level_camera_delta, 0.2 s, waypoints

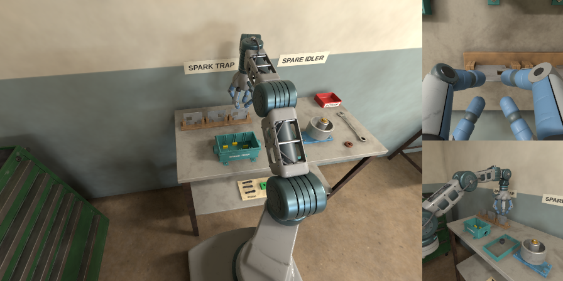R 142 536 714, 0 100 0, -81 0 58, 37, tips 0 -27 156, 29 0 157, 0 29 157, -29 0 157. Base. Camera 650, 0 75 66, 100 0 0

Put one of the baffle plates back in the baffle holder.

R500500500500500500487t500506498i487500495m500487495r513500495 B500500500
